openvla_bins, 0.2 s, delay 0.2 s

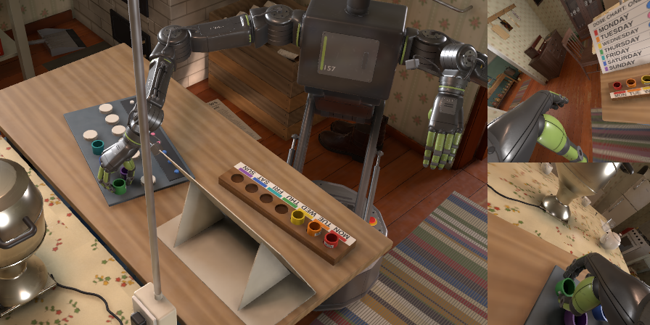R -345 61 1745, -4 73 68, -89 28 -37, 31, tips 15 23 124, 23 69 125, 7 69 126, -10 40 66, -22 39 60. L 454 -36 1531, -4 74 67, 26 -64 72, 96, tips 15 12 123, 21 -106 124, 4 -106 125, -13 -107 122, -28 -104 102. Base. Camera 1262, 4 -74 -67

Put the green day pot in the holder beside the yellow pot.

128 128 128 128 128 128 29 128 127 129 128 128 128 128 127 127 128 128 127 128 129 126 128 128 128 128 128 128 255 128 128 128 128 128 128 128 128 128 128 128 128 128 128 128 128 128 128
